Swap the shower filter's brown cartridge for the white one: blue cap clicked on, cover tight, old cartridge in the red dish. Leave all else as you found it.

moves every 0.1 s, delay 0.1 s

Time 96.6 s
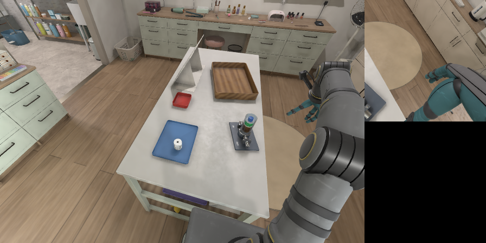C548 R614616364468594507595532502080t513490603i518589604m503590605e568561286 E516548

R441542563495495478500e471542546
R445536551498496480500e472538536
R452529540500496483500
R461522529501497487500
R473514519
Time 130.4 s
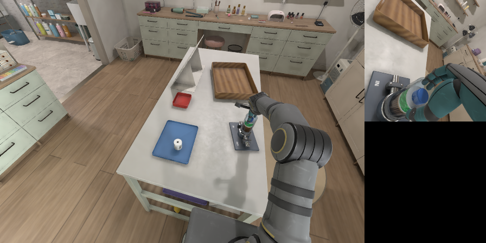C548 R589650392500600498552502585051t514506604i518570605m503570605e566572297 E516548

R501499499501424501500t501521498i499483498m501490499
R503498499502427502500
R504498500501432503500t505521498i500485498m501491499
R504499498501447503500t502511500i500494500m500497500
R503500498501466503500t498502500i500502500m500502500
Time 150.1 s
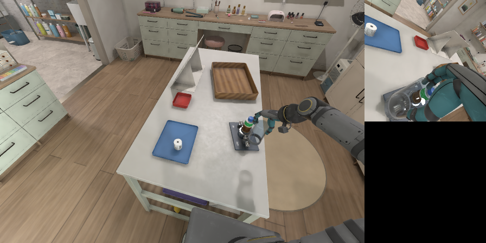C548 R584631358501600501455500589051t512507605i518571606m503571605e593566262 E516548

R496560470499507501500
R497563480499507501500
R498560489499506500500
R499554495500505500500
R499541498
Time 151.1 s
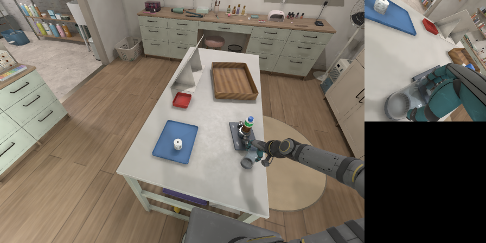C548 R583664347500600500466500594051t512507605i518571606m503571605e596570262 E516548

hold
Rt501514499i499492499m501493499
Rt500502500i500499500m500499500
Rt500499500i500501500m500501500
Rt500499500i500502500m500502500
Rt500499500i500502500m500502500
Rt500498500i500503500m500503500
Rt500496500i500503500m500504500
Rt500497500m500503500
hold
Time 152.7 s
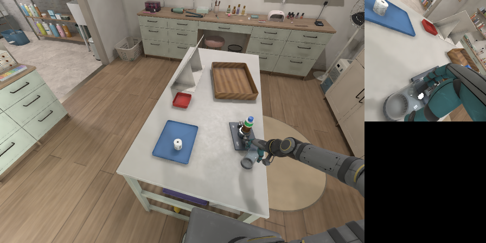C548 R583661347500600500466500594067t513499604i518580605m503579605e595569261 E516548

R501470504500520500500
R501473508499533500500t500505500i500496500m500496500
R502476514500540500500t500510500i500491500m500490500
R504478520500541499500t500512500i500489500m500488500e430468527
R505479525501540499500t500511500i500489500m500489500e436479529
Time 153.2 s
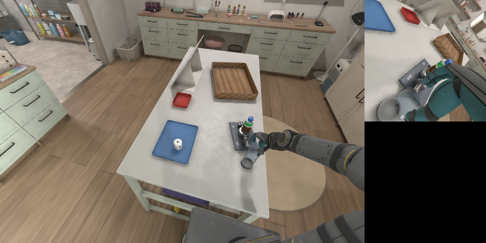C548 R583651350500600498498502600056t513505605i518574606m503573605e581557262 E516548

R506480530502537499500t500504500i500498500m500499500e446489529
R506482534502536499500t501511499i500494499m500497499e457497529
R508484540502538499500t500502500i500497500m500498500
R510486549501543499500t500506499i500494499m500496499
R512488557501548498500t500498500i500499500m500499500
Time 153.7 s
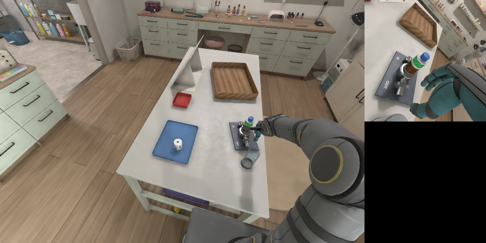C548 R585645362498600499547502588036t513516604i518564605m503566605e562553274 E516548

R512490560500552497500t500498500i500501500
R511492558500552497500
R509494552500549497500
R506496540501540498500
R503499525
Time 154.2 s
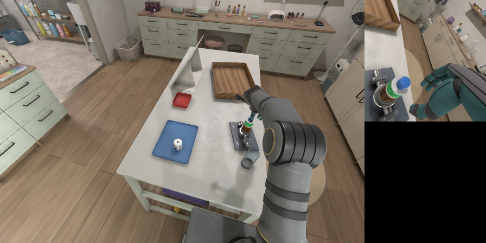C548 R589641384499600499591501540037t513515604i518565605m503565605e555566295 E516548

R501500511500513499500
hold
R501500501
hold
hold
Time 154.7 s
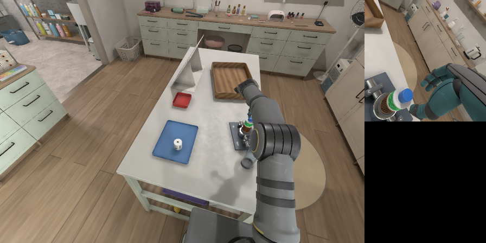C548 R590641388500600500597500525037t513515604i518565605m503565605e554576303 E516548

hold
R500505504t500502500i500499500
R499511508t500510499i500494500m500497500
R499518509t500503500i500496500m500496500
R499522507501500500500t500509499i500494499
R500520504t500499500i500499500m500499500
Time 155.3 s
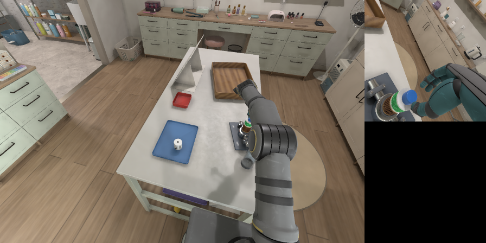C548 R589644390500600499597500525029t513520604i518561605m503563605e554579305 E516548

R500516502t500502500i500496500m500495500
Rt500497501m500490501
Ri500496500m500493500
Rt500498500i500496500m500495500
Ri500496500m500495499
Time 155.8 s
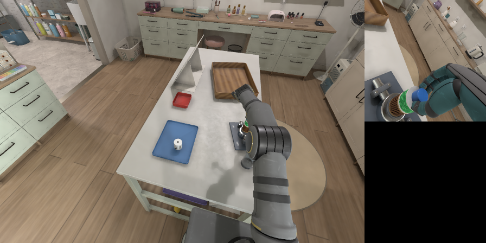C548 R589649391500600500597500525023t513520604i518556605m503554606e554582307 E516548

Rt500499500i500496500m500495500
Rt500504499i500498499m500499499
Rt501515497i499492497m500496498
Rt503527491i499485494m501493496
R500500499t503527490i499483493m501491496
Rt502520493i499486495m501493497
hold
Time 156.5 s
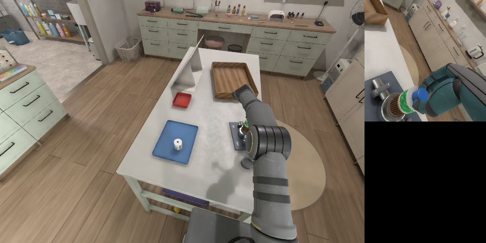C548 R589650391500600500597500525016t513524604i518553605m504552605e554582307 E516548

hold
R500498500
R500496500
R500494500
R500492500t502521492i500484494m500492496
R501490500t503525491i500482493m500490496
R500490499t503527488i499480492m500490495
R501493499
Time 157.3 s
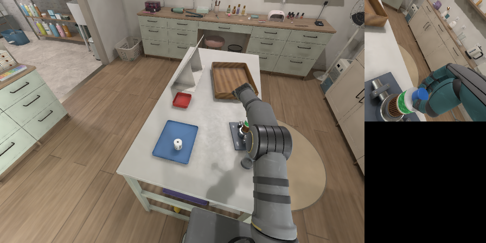C548 R589647392500600500597500525016t512524604i519553605m503551605e554582307 E516548

R501494500t504528488i499481492
hold
hold
hold
hold
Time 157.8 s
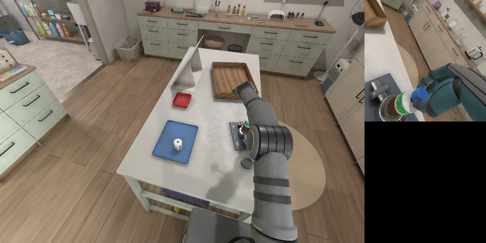C548 R589646392500600500597500525014t512524603i522552605m503551604e554581306 E516548

hold
hold
R501499499
hold
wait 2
R501495499t506525490i495483493m501492497
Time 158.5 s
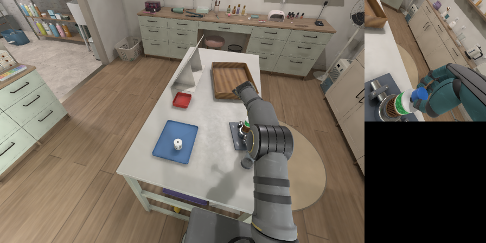C548 R589646391500600500597500525014t512524603i522552605m503551604e554581306 E516548

R498491497500499500500t506521492i495485494m501494498
R487487486500493500500t505518494i496487495
R473487473500488500500t504516494i498488495m500495498
R460492459500486500500t502515496i498489496m500497499
R453500451500487501500t501515495i498487495e485451458
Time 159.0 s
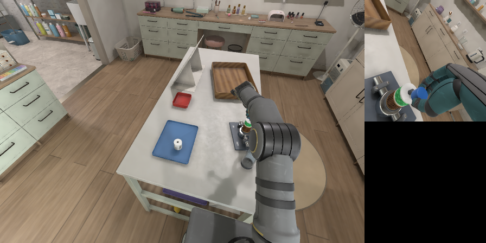C548 R585642387501600501595499532015t515524604i519554605m504550604e552574302 E516548

R450507448499487501500t500514496
R449513447499487501500t500513496i500488496
R450522449499486500500t499513496i500488496
R453531452499485500500m500498499
R460544459499484500500t499513496i499489496
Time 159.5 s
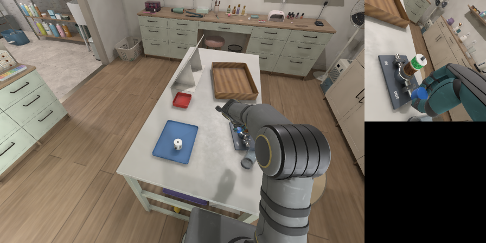C548 R565646367500600501587499548016t515524604i518554605m503551605e546558287 E516548

R468554467499484501500
R478564477499484501500
R487569486499485501500
R493567492499486501500t501512497m501497499
R497561496500488501500e481531531
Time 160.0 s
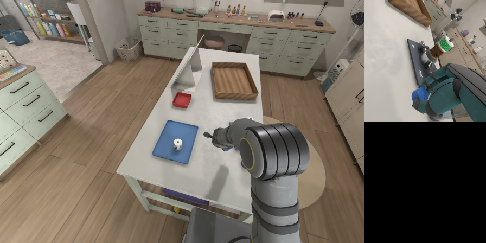C548 R555669357501600500575499566016t513524604i518554605m503551605e539559288 E516548

R499547497500492501500e486527524
R500532498
R500518499
R501508500500499500500
hold
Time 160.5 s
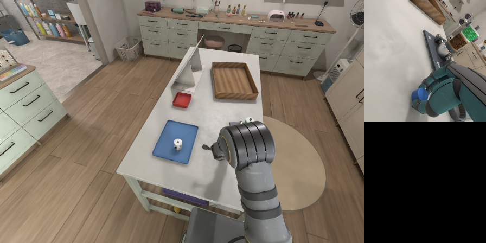C548 R554684356500600500569500572016t513523604i518553605m504551605e534569297 E516548

hold
hold
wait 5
Rt501507499i500495499m500499500
Rt501500500i500499500m500499500
Rt500499500i500501500m500501500
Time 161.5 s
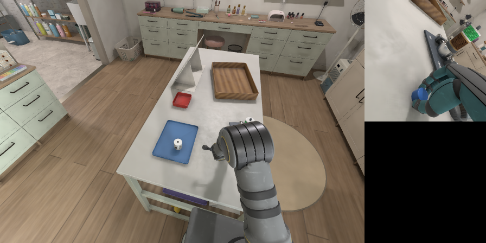C548 R554685356500600500569500572017t513523604i518553605m504551605e534569297 E516548

Rt500498500i500502500m500502500
Rt500498500i500502500m500503500
Rt500498500i500503500m500503500
Rt500497500i500503500m500503500
Rt500499500m500506500
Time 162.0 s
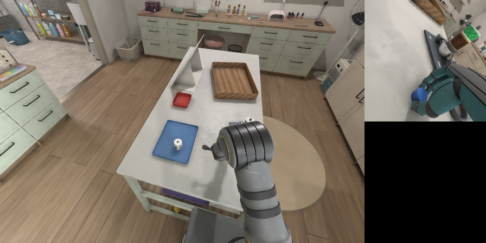C548 R554685356500600500569500572023t513520604i518557605m503555605e534569297 E516548

Ri500502500
hold
R501495501t500497500i499504500m500504500
R501486500
R503477502503507502500t500495500i500506500m500505500
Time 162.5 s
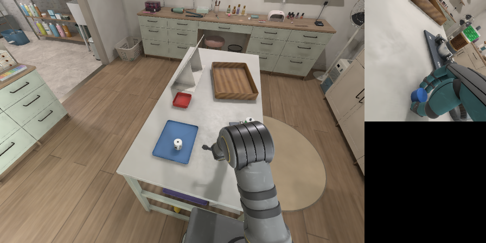C548 R554684356500600500569500572030t513518604i518561605m503561605e534569297 E516548

R508472504507518506500t500490500i500510500m500509500
R516468510512528509500t500488500i500512500m500512500
R525463517515534511500
R533459524517535510500
R538458529516533508500
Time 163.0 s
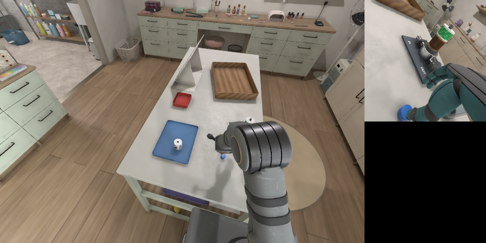C548 R559672360493599514587500550055t513505604i518574605m503574605e537564292 E516548

R541459531516533506500
R542459533518534504500
R542460533520537503500
R541460533521539501500
R538463532521538499500
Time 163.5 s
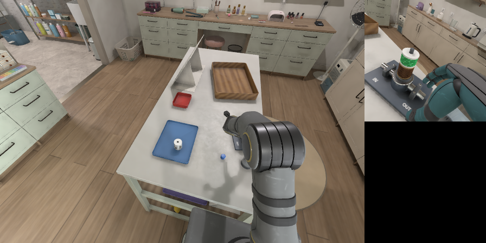C548 R575656374498592540600500505057t513504604i518575605m503575605e542562292 E516548

R534466529519534497500
R527474522515527497500
R516484514
hold
R503497502502503499500
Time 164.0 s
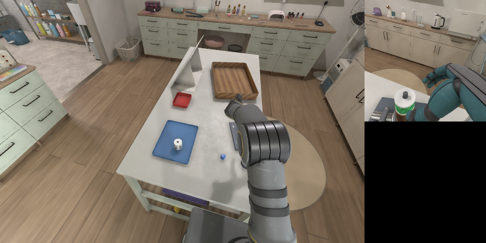C548 R586645384518582555594501467058t513504604i518575605m503575605e542568297 E516548

hold
R501499500
hold
R502504503t500503500i500498500
R503511507t500508500i500495500m500498500
R505519512t500503500i500497500
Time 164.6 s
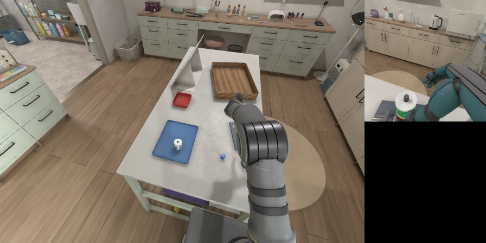C548 R587645384520581555594500466056t513505604i518574605m503575605e542569298 E516548

R507524516t500506500i500496500m500497500
R507525517t500511499i500493500m500495500
R506521514t500505500i500495500
R504515510t500507500i500491500m500491500
R503508505500500499500t500497500i500500501m500488500
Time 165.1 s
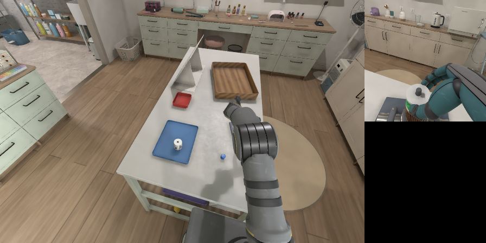C548 R589653390520581555594500466041t513514604i518566605m503569605e543577304 E516548

Rt500506500i500497500m500499500
Rt501515498i500492499m500501500
Rt502523495i500487497m500500499
Ri500488498m500497499
Rt501522495i499485497m500494499
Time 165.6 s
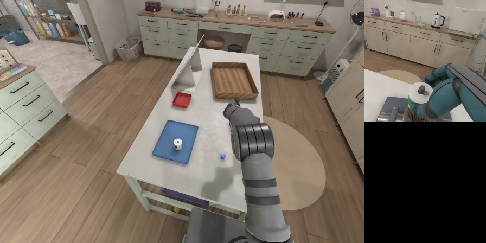C548 R589655391520581555594500466037t513516604i518565605m503565605e543579305 E516548

hold
hold
Rt502521495
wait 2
R502489500
R502477500
R502462500
R499455499
R486463495500498500500
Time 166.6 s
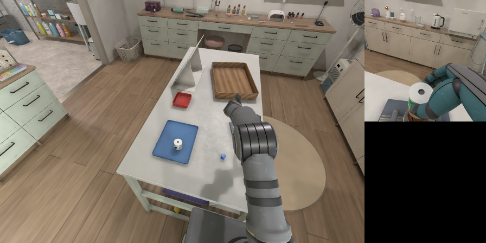C548 R589650391520581555594499466036t512516604i517564605m503565605e543576304 E516548

R469478490500496500500
R453497486500495500500e484483485
R444510483500496500500
R441519482500496500500
R440524482500496501500
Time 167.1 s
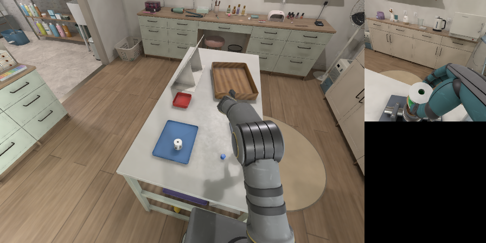C548 R577642387518581556595499470036t512516604i517564605m503565605e539569298 E516548

R442529482500496500500
R445534483500496500500
R450541484499496500500
R456548486499495501500e462522502
R465555488499495501500e452532501
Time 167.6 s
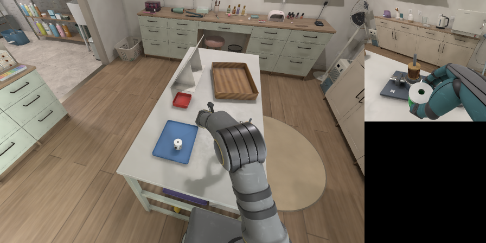C548 R555654381515581557597499475036t512516604i517564605m503565605e529571297 E516548

R474558492500495500500e448541499
R483554495501496500500e455543499
R491547498501496500500e466541500
R496536499e478531501
R499525499e487522501
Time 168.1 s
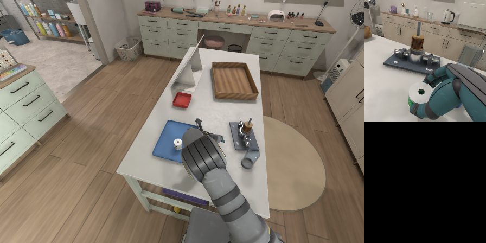C548 R544675377512581557598500481036t512516604i517564605m503565605e512585297 E516548

hold
hold
R501502500
hold
hold
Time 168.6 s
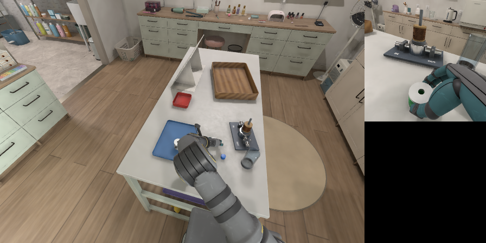C548 R544682377511581558598500482036t513516604i517564605m503565605e509590297 E516548

hold
Rt501511498i500493499m500497499
Rt499500500i500499500m500499500
Rt500499500i500501500m500501500
Rt500499500i500502500m500502500
Rt500499500i500502500m500503500
Rt500498500i500503500m500503500
Rt500496500i500503500m500503500
hold
Ri500501500m500501500
hold
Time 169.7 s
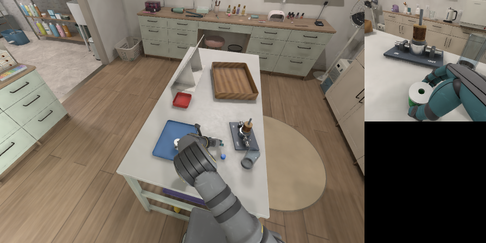C548 R544682377511581558598500482047t513510605i518570606m503569605e509590297 E516548

R501497498t500497500i500503500m500503500
R500491494t500497500e493494492
R499485489i500502500e489490486
R498479485e486485480
R506472486500502500500t500497500i500503500m501503500e489483481
R520463491500505500500t500497500e495481484
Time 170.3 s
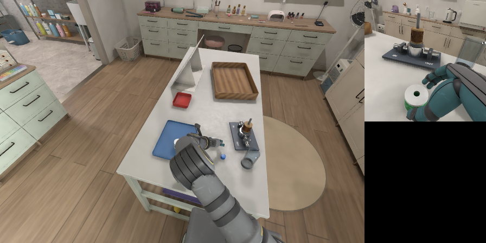C548 R543678375511581558598500482052t513507605i518572606m503572605e506588294 E516548

R537458498500507500500i500502500e501483490
R549457507500507500500e510485499
R557458513500506500500e519485507
R562460517500506500500
R564461518500506500500
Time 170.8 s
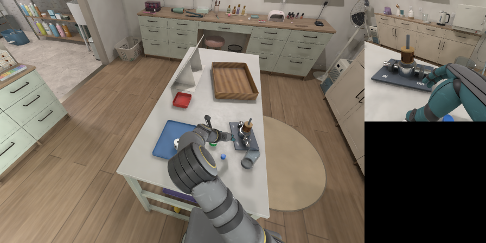C548 R556663375515581557597500475057t513504605i518575606m504575605e508581291 E516548

R565462519500506500500
R562464518500506500500
R557466517500506500500
R545473513
R529483508500503500500
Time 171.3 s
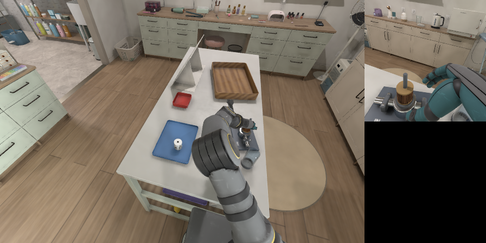C548 R580649382519581555595500467057t513504605i518575606m504575605e521576297 E516548

hold
hold
hold
hold
R502509502t500503500i500498500m500497500
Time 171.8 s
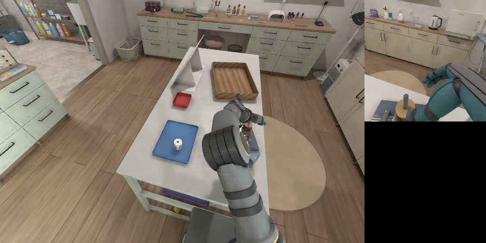C548 R587645384520581555594500465057t513504605i518575606m504575605e525576299 E516548

R502520505i500499500m500499500
R503531507t500509500i500495500m500497500
R504538509t500501500i500501500m499500500
R505540512t500507500i500495500m500496500
R506539514t500501500i500499500m500498500
